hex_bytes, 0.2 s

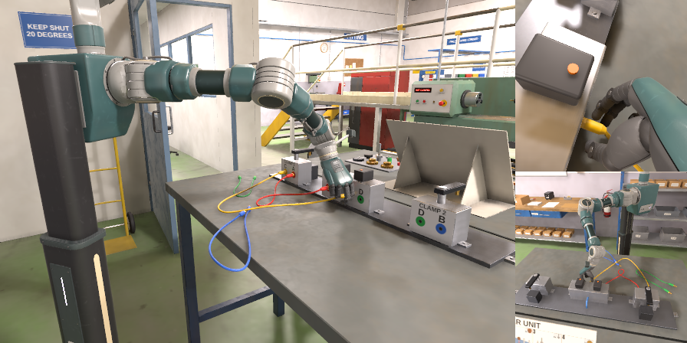R 266 365 1025, 9 93 36, 37 30 -88, 25, tips 15 26 124, 23 67 125, 6 66 125, -10 40 63, -21 39 59. Base. Camera 415, -1 26 97, 100 2 0

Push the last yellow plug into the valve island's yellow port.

7D78137BF80385B800BEA8008008008008008008008008008017FA8118008008007FF8007FD
